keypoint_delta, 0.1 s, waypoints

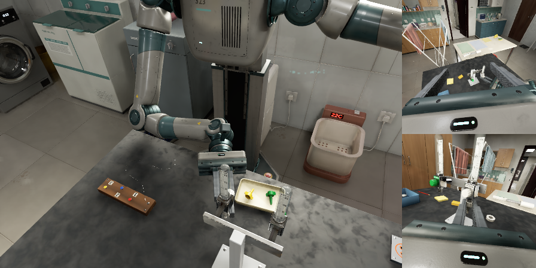R 17 561 324, 0 7 -100, -100 0 0, 18. L 333 124 404, -71 43 -56, -66 -13 74, 128. Camera 1505, -5 68 73, 100 7 0

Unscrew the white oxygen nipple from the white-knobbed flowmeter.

R509502500464500500499500503 L499500500500501500500501500
